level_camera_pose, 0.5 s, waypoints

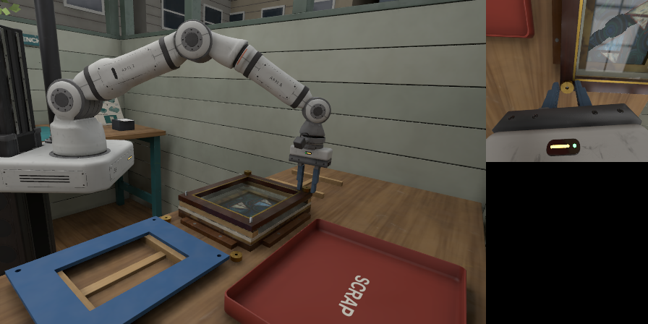R 203 272 776, 0 100 0, -86 0 51, 31. Base. Camera 351, 1 26 97, 100 -5 0
R551568444500600500414500551031 B500500500

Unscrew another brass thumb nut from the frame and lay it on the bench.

R551568444501600501402500521020
